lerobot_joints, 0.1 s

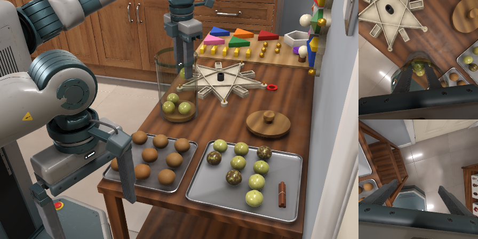R joints 101 40 -86 100 100 -99 76, 605 -220 166, 0 0 -100, -27 -96 0, 128. L joints 118 65 -107 120 104 -92 113, 487 362 144, 0 0 -100, 86 -51 0, 37. Torso joints 580. Base. Camera 925 -511 636, -39 73 -56, 90 44 -5
{"right_j1.pos": 101.5, "right_j2.pos": 40.5, "right_j3.pos": -86.3, "right_j4.pos": 99.9, "right_j5.pos": 100.4, "right_j6.pos": -99.4, "right_j7.pos": 76.4, "right_grip.pos": 100, "left_j1.pos": 118.3, "left_j2.pos": 64.9, "left_j3.pos": -106.9, "left_j4.pos": 120.3, "left_j5.pos": 104.5, "left_j6.pos": -91.8, "left_j7.pos": 113.4, "left_grip.pos": 29, "t1.pos": 579.8, "forward.pos": 0.0, "left.pos": 0.0, "turn_left.pos": 0.0}

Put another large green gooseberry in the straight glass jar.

{"right_j1.pos": 101.5, "right_j2.pos": 40.5, "right_j3.pos": -86.3, "right_j4.pos": 99.9, "right_j5.pos": 100.4, "right_j6.pos": -99.4, "right_j7.pos": 76.4, "right_grip.pos": 100, "left_j1.pos": 113.5, "left_j2.pos": 65.9, "left_j3.pos": -108.7, "left_j4.pos": 122.1, "left_j5.pos": 99.4, "left_j6.pos": -87.3, "left_j7.pos": 113.9, "left_grip.pos": 28, "t1.pos": 579.9, "forward.pos": 0.0, "left.pos": 0.1, "turn_left.pos": 0.0}
